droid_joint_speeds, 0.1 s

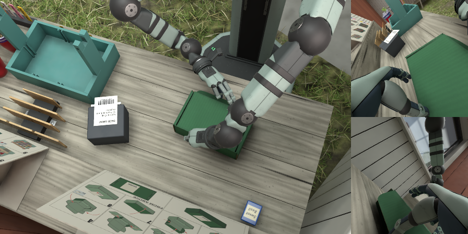R joints 72 23 32 106 -72 21 -122, 426 32 66, 48 59 -65, 42 49 76, 81, tips 11 -10 102, 20 89 104, 5 90 106, -8 34 55. L joints 98 0 35 50 8 -47 -77, 578 14 73, -17 13 -98, -19 97 16, 67, tips 13 0 105, 20 -80 105, 6 -79 105, -8 -34 53. Torso joints 718. Base. Camera 880 149 1111, -30 -22 -93, -36 93 -10

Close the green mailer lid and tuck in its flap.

[-0.04, 0.01, 0.07, -0.09, 0.09, -0.03, 0.07, 0.00, 0.000, 0.000, 0.000, 0.000, 0.000, 0.000, 0.000, 0.000, 0.000, 0.000, 0.000, 0.000, -0.03, -0.02, -0.01, -0.06, -0.01, -0.03, 0.00, 0.15, 0.000, 0.000, 0.000, 0.000, 0.000, 0.000, 0.000, 0.000, 0.000, 0.000, 0.000, 0.000, 0.002, 0.000, 0.000, 0.00]
